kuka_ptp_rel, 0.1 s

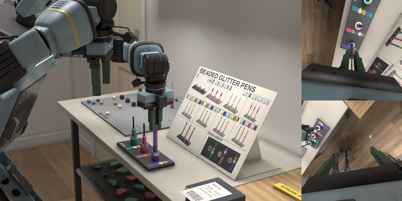R joints 143 57 -86 110 -67 109 -123, 424 -288 1134, 0 0 -100, 0 -100 0, 110. L joints 116 -2 -89 64 89 -91 -163, 546 -62 935, 0 0 -100, 76 65 0, 14. Torso joints 407. Base. Camera 688 -1443 1454, -11 95 -30, 99 11 0

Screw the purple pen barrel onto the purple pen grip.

L: GRIP(11.3)
